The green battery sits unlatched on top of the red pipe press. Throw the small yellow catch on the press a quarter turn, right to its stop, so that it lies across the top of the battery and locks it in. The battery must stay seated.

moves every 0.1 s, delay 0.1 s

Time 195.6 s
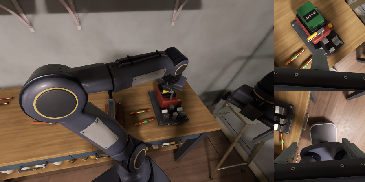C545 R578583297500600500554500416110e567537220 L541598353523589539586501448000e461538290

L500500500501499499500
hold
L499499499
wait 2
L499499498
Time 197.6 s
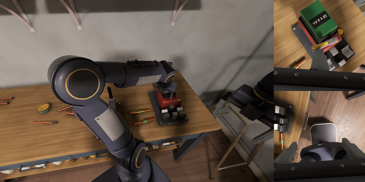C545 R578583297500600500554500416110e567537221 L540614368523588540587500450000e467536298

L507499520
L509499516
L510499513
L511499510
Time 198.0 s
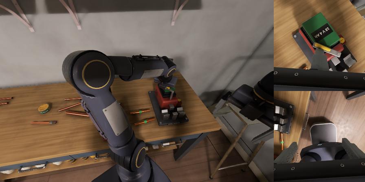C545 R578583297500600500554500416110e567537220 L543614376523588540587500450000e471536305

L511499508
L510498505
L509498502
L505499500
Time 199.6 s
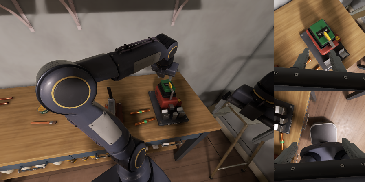C545 R578583297500600500554500416110e567537220 L536591370524588541587500450050e464537293

hold
hold
hold
hold
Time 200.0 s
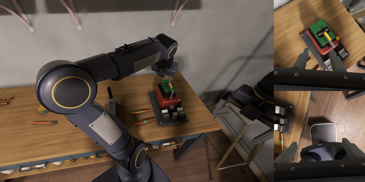C545 R578583297500600500554500416110e567537220 L536591370523588541587500450050e464537293

hold
hold
hold
hold
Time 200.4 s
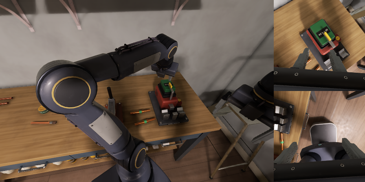C545 R578583297500600500554500416110e567537220 L536591370523588541587500450050e464537293

done
